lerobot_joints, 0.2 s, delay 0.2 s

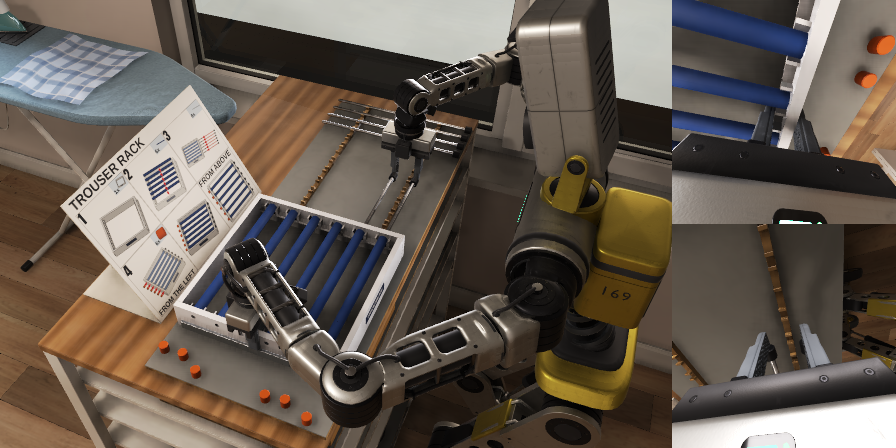R joints 90 61 -90 115 90 -90 -35, 399 -250 56, 0 0 -100, -100 1 0, 42. L joints 84 50 -82 85 86 -93 35, 503 286 48, 0 0 -100, 1 100 0, 24. Torso joints 380. Base. Camera 68 906 1063, 29 -65 -70, -92 -39 -2
{"right_j1.pos": 90.5, "right_j2.pos": 60.6, "right_j3.pos": -90.3, "right_j4.pos": 114.7, "right_j5.pos": 90.1, "right_j6.pos": -90.0, "right_j7.pos": -35.5, "right_grip.pos": 38, "left_j1.pos": 84.0, "left_j2.pos": 49.6, "left_j3.pos": -82.5, "left_j4.pos": 85.2, "left_j5.pos": 85.9, "left_j6.pos": -92.6, "left_j7.pos": 35.0, "left_grip.pos": 22, "t1.pos": 380.0, "forward.pos": 0.0, "left.pos": 0.0, "turn_left.pos": 0.0}

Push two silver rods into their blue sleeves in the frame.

{"right_j1.pos": 91.1, "right_j2.pos": 44.6, "right_j3.pos": -91.2, "right_j4.pos": 113.0, "right_j5.pos": 90.6, "right_j6.pos": -89.3, "right_j7.pos": -21.2, "right_grip.pos": 38, "left_j1.pos": 84.1, "left_j2.pos": 49.3, "left_j3.pos": -82.5, "left_j4.pos": 85.4, "left_j5.pos": 85.8, "left_j6.pos": -92.8, "left_j7.pos": 35.3, "left_grip.pos": 0, "t1.pos": 379.7, "forward.pos": 0.0, "left.pos": -0.1, "turn_left.pos": 0.0}
